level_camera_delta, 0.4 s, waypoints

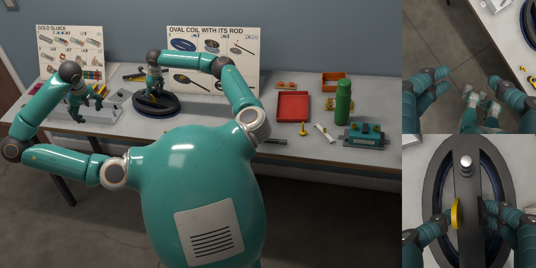R -411 1164 1500, -27 95 18, 52 -1 85, 34, tips 0 -26 145, 12 26 146, -12 26 146. L -561 933 1147, -13 95 27, 82 -5 58, 50, tips 0 34 145, 12 -33 147, -12 -33 147. Base. Camera 1234, -11 69 72, 99 16 0

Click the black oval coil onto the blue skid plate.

R500517500500500500485t500531486i500475491m500475491 L500500500500500500499t500501501i500500500m500500500 B500500500
